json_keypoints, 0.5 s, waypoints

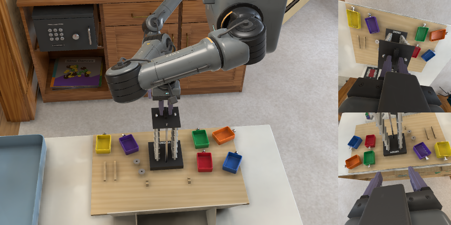R 243 -131 156, -5 71 -71, 100 7 0, 74. L 239 73 273, 0 0 -100, -100 1 0, 20. Base. Camera 352 1223 1449, -8 -69 -72, -100 9 1
{"right": {"points": [248.4, -216.0, 241.1, 196.0, -134.4, 156.2, 289.8, -128.3, 156.3]}, "left": {"points": [238.8, 72.5, 392.8, 219.3, 72.8, 272.7, 259.3, 72.4, 272.8]}, "base": [0.0, 0.0, 0.000]}

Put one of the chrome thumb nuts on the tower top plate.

{"right": {"points": [249.1, -216.2, 241.4, 196.8, -134.6, 156.4, 290.6, -128.5, 156.6]}, "left": {"points": [332.3, 92.5, 410.6, 312.4, 89.7, 290.6, 351.8, 96.7, 290.6]}, "base": [-0.2, 0.4, 0.000]}
